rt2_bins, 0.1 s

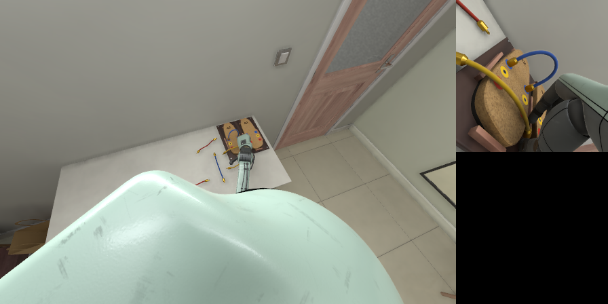R 568 328 853, 49 -4 -87, 51 82 26, 16, tips 19 32 148, 20 80 150, 8 53 90, -13 48 80. Base. Head 43 60. Camera 79 45 1721, 37 34 -87, 68 -74 0

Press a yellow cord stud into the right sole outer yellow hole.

0 128 128 128 128 128 128 227 128 130 129 128 125 128 128 128 128 128 128 128 128 128 128 128 128
